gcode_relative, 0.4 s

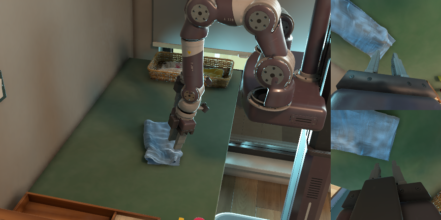R 389 -99 868, 20 5 -98, 62 -78 9, 34. L 351 157 882, 23 -3 -97, -61 78 -17, 34. Base. Camera 127 1312 1744, 19 -83 -53, -97 -24 2

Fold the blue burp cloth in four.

T1 G91 G1 X3.1 Y-0.2 Z1.6 A0.8 B4.3 C-14.5 S33.9
T2 G91 G1 X9.4 Y1.8 Z5.1 A3.3 B2.1 C-14.4 S36.6
